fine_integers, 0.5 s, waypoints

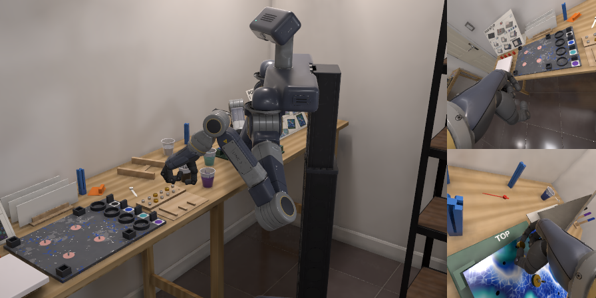R 256 -620 56, 0 0 -100, 2 -100 0, 6, tips 17 32 107, 19 60 108, 6 45 63, -10 43 56, -22 41 51. L 322 380 274, 0 0 -100, -100 0 0, 15, tips 17 -26 107, 17 -68 108, 6 -44 74, -10 -40 66, -21 -39 60. Base. Camera 24 1741 934, 11 -92 -36, -99 -12 0
25562,-61974,5581,31379,337,-44,582,1708,3173,10651,1890,6046,10825,637,4463,6266,-1046,4294,5624,-2186,4137,5093,32196,38007,27373,22230,-22166,29,1505,1749,-2588,10660,1709,-6830,10755,626,-4357,7385,-952,-4001,6576,-2088,-3876,5972,0,0,0

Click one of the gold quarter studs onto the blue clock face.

25583,-62026,4311,31409,344,65,0,1686,3566,10446,1997,5251,10415,637,4466,6258,-1022,4280,5601,-2117,4054,5158,32195,38007,27371,22230,-22166,32,1514,1739,-2560,10664,1706,-6829,10754,626,-4377,7333,-956,-3992,6574,-2059,-3880,5973,0,-5,0
